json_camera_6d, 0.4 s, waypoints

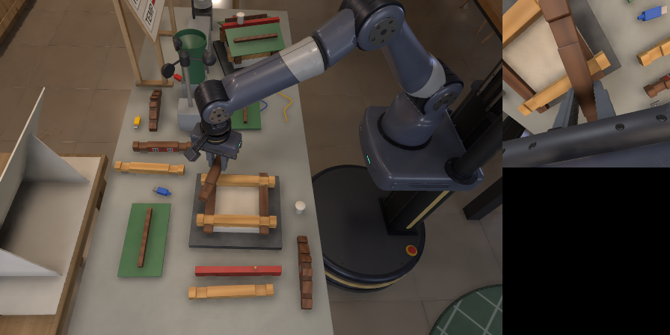R -85 -10 863, -5 55 83, -96 -27 12, 23. Base. Camera 839, 5 -57 -82
{"arm": {"position": [-0.085, -0.010, 0.863], "rotation": [-0.291, 0.792, -0.537, -0.956, -0.267, 0.123], "gripper": 0.023}, "base": [0.000, 0.000, 0.000]}

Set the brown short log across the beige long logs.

{"arm": {"position": [-0.104, 0.037, 0.846], "rotation": [-0.047, 0.833, -0.552, -0.998, -0.067, -0.016], "gripper": 0.000}, "base": [0.000, 0.000, 0.000]}
